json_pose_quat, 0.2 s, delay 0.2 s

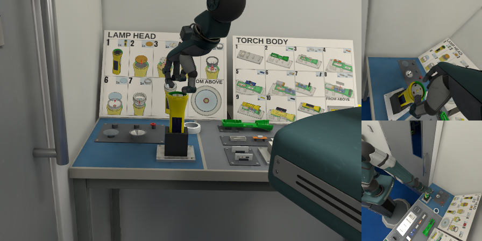R 532 110 166, 0 5 -100, 99 12 0, 26, tips 17 19 107, 16 75 108, 6 43 71. Camera -135 470 372, 82 -45 -34, -47 -88 4
{"arm": {"position": [0.532, 0.110, 0.166], "rotation": [0.019, -0.663, -0.748, -0.019], "gripper": 0.026, "thumb": [0.017, 0.019, 0.107], "index": [0.016, 0.075, 0.108], "middle": [0.006, 0.043, 0.071]}}

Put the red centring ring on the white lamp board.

{"arm": {"position": [0.532, 0.111, 0.171], "rotation": [0.019, -0.663, -0.748, -0.018], "gripper": 0.025, "thumb": [0.016, 0.020, 0.107], "index": [0.016, 0.074, 0.108], "middle": [0.006, 0.043, 0.074]}}
